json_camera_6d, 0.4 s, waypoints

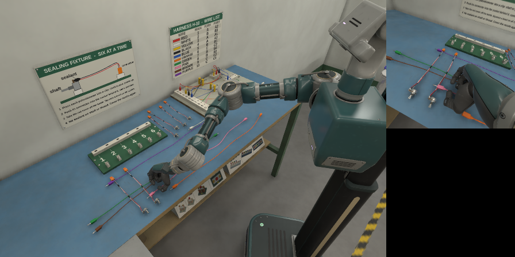R -145 233 940, -27 90 35, -74 -43 52, 8, tips 18 30 106, 18 63 108, 6 43 74, -10 40 66, -22 39 59. Base. Camera 1608, -1 -76 -65
{"arm": {"position": [-0.145, 0.233, 0.940], "rotation": [-0.618, 0.115, -0.778, -0.737, -0.431, 0.522], "gripper": 0.008, "thumb": [0.018, 0.030, 0.106], "index": [0.018, 0.063, 0.108], "middle": [0.006, 0.043, 0.074], "ring": [-0.010, 0.040, 0.066], "little": [-0.022, 0.039, 0.059]}, "base": [0.000, 0.000, 0.000]}

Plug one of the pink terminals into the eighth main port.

{"arm": {"position": [-0.152, 0.260, 0.951], "rotation": [-0.591, 0.031, -0.806, -0.737, -0.428, 0.523], "gripper": 0.007, "thumb": [0.018, 0.031, 0.106], "index": [0.018, 0.063, 0.108], "middle": [0.006, 0.043, 0.074], "ring": [-0.010, 0.040, 0.066], "little": [-0.021, 0.039, 0.059]}, "base": [0.000, 0.000, -0.001]}
